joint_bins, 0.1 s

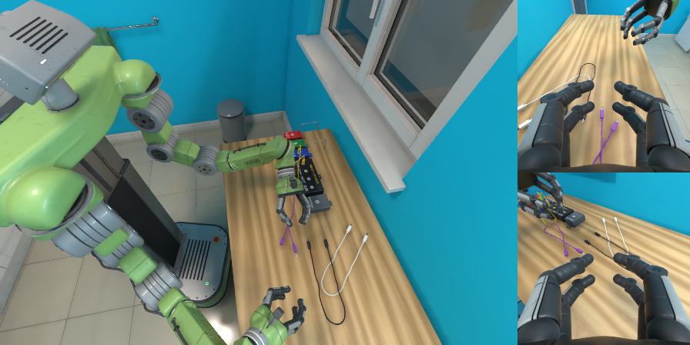R joints 34 -8 63 62 103 -127 70, 561 -270 180, 52 66 -55, 79 -62 0, 28, tips 18 -22 146, 18 22 147, -18 22 146, -18 -22 147. L joints -3 -6 60 62 89 -107 66, 574 -30 183, 25 -83 -50, -96 -28 -1, 28, tips 18 22 147, 18 -22 147, -18 -22 147, -18 22 147. Torso joints 608. Base. Camera 508 -384 924, -9 59 -80, 99 10 -3

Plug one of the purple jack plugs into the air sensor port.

128 128 128 128 128 128 128 56 128 128 128 128 128 128 128 128 128 128 128 128 128 127 120 126 125 135 116 58 128 128 128 128 128 128 128 128 128 128 128 128 128 128 128 128
